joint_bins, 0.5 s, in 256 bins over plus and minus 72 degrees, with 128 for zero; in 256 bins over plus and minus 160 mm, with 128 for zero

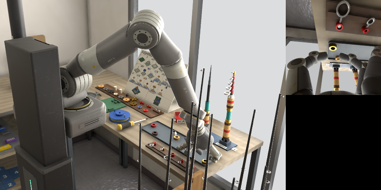R joints 76 49 26 116 -139 -8 -6, 466 -371 42, 45 1 -89, 1 100 2, 32, tips 0 -29 158, 30 123 159, 0 26 160, -30 122 159. Torso joints 795. Base. Camera -603 -1043 856, 65 65 -39, 71 -70 1

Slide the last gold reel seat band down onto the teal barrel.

129 134 130 126 127 132 124 54 128 128 128 128 128 128 128 128 128 128 128 128 128 128 128 128
